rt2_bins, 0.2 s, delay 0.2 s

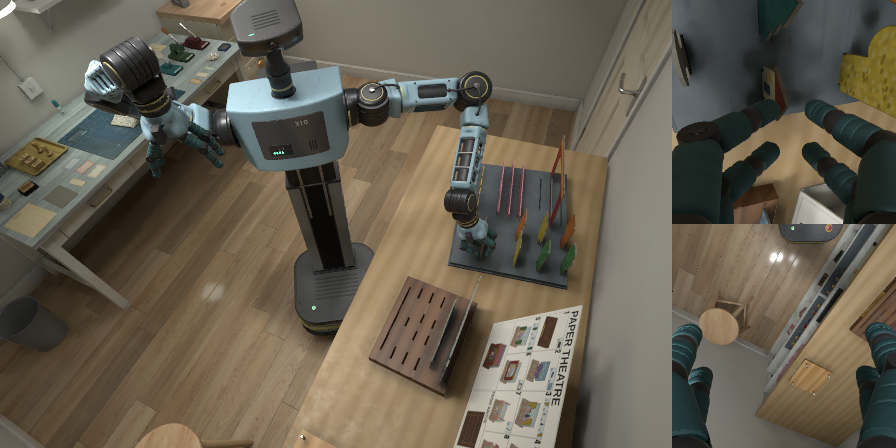R 367 -184 630, 0 0 -100, 0 100 0, 112, tips 19 -66 131, 19 66 131, -19 66 131, -19 -66 131. L 351 514 94, 16 36 -92, 37 85 39, 17, tips 19 22 131, 19 -11 131, -19 -11 131, -19 22 131. Base. Camera 998 146 1162, -61 -5 -79, 8 99 -13

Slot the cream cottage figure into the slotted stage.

0 128 128 128 128 128 128 0 128 128 128 128 128 128 128 128 128 128 128 128 128 128 120 128 128 128 216 128 128 128 128 128 128 128 128 128 128 128 128 128 128 128
